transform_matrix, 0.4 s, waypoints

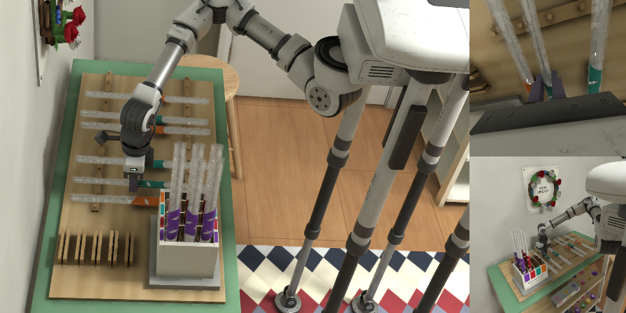R 692 47 44, 0 1 -100, -1 -100 -1, 15. Base. Camera 688 1304 1366, -13 -71 -69, -99 6 13
matrix: 1.000 -0.014 0.003 0.692 -0.014 -1.000 0.006 0.047 0.003 -0.006 -1.000 0.044; gripper: 0.015
base: 0.000 0.000 0.000

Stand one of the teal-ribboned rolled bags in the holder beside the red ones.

matrix: 0.930 0.287 0.230 0.674 0.211 -0.928 0.307 0.066 0.302 -0.237 -0.923 0.150; gripper: 0.013
